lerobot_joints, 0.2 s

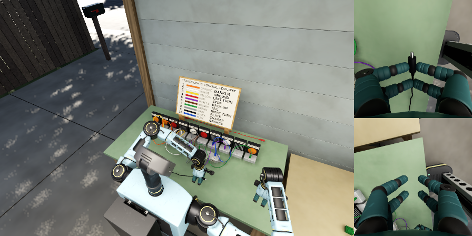R joints 94 101 -74 123 -80 106 34, 324 -424 195, 1 0 -100, -98 18 -1, 19, tips 19 -18 131, 19 18 131, -19 18 131, -19 -17 131. L joints 111 2 -110 101 -72 67 -85, 347 -76 81, 0 -2 -100, -100 -6 1, 9, tips 18 11 109, 19 -13 108, -19 -6 110, -19 6 110. Torso joints 631. Base. Camera -219 -339 1154, 62 42 -66, 49 -87 -9
{"right_j1.pos": 93.6, "right_j2.pos": 101.2, "right_j3.pos": -74.1, "right_j4.pos": 123.0, "right_j5.pos": -80.1, "right_j6.pos": 106.3, "right_j7.pos": 33.7, "right_grip.pos": 17, "right_thumb_x.pos": 18.6, "right_thumb_y.pos": -17.8, "right_thumb_z.pos": 131.1, "right_index_x.pos": 18.6, "right_index_y.pos": 17.8, "right_index_z.pos": 131.1, "right_middle_x.pos": -18.6, "right_middle_y.pos": 18.1, "right_middle_z.pos": 130.9, "right_ring_x.pos": -18.6, "right_ring_y.pos": -17.5, "right_ring_z.pos": 130.9, "left_j1.pos": 110.8, "left_j2.pos": 1.6, "left_j3.pos": -110.1, "left_j4.pos": 101.1, "left_j5.pos": -71.8, "left_j6.pos": 66.5, "left_j7.pos": -84.6, "left_grip.pos": 8, "left_thumb_x.pos": 18.5, "left_thumb_y.pos": 11.3, "left_thumb_z.pos": 108.6, "left_index_x.pos": 18.6, "left_index_y.pos": -13.4, "left_index_z.pos": 108.2, "left_middle_x.pos": -18.6, "left_middle_y.pos": -5.8, "left_middle_z.pos": 109.9, "left_ring_x.pos": -18.6, "left_ring_y.pos": 5.8, "left_ring_z.pos": 109.9, "t1.pos": 631.1, "forward.pos": 0.0, "left.pos": 0.0, "turn_left.pos": 0.0}

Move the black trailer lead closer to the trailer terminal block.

{"right_j1.pos": 93.6, "right_j2.pos": 101.3, "right_j3.pos": -74.1, "right_j4.pos": 123.1, "right_j5.pos": -80.0, "right_j6.pos": 106.2, "right_j7.pos": 33.7, "right_grip.pos": 18, "right_thumb_x.pos": 18.6, "right_thumb_y.pos": -17.6, "right_thumb_z.pos": 131.1, "right_index_x.pos": 18.6, "right_index_y.pos": 17.1, "right_index_z.pos": 130.7, "right_middle_x.pos": -18.6, "right_middle_y.pos": 17.8, "right_middle_z.pos": 130.9, "right_ring_x.pos": -18.6, "right_ring_y.pos": -18.0, "right_ring_z.pos": 130.7, "left_j1.pos": 104.2, "left_j2.pos": -8.9, "left_j3.pos": -115.6, "left_j4.pos": 89.6, "left_j5.pos": -74.4, "left_j6.pos": 66.4, "left_j7.pos": -89.8, "left_grip.pos": 0, "left_thumb_x.pos": 18.5, "left_thumb_y.pos": 9.5, "left_thumb_z.pos": 107.6, "left_index_x.pos": 18.6, "left_index_y.pos": -10.3, "left_index_z.pos": 106.4, "left_middle_x.pos": -18.6, "left_middle_y.pos": -0.7, "left_middle_z.pos": 106.3, "left_ring_x.pos": -18.6, "left_ring_y.pos": 0.8, "left_ring_z.pos": 106.3, "t1.pos": 631.5, "forward.pos": 0.1, "left.pos": 0.0, "turn_left.pos": 0.0}
